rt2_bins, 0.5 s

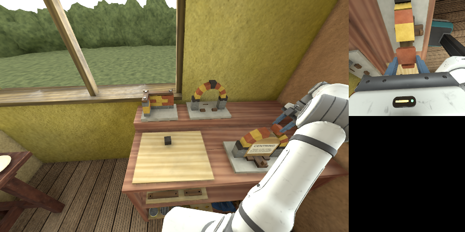R 558 -339 287, -5 34 -94, -99 -16 0, 48. Base. Head 8 39. Camera 9 161 753, 77 10 -63, 13 -99 0

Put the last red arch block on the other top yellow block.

0 128 125 112 128 128 128 158 128 128 128 128 128
